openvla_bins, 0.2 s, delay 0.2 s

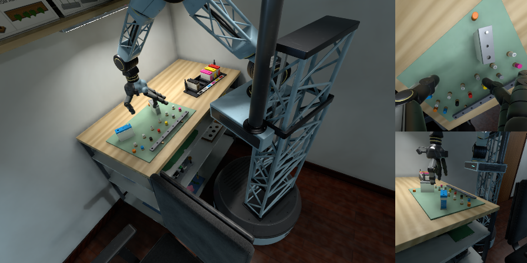R -297 -131 1125, 10 70 70, 94 -29 15, 98, tips 0 -62 176, 30 123 159, 0 59 178, -30 125 157. Base. Camera 1606, -9 -71 -70

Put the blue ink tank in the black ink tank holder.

103 149 111 128 118 116 164 128 128 128 128 128 128 128 128 128 128 128 128 128 128 128
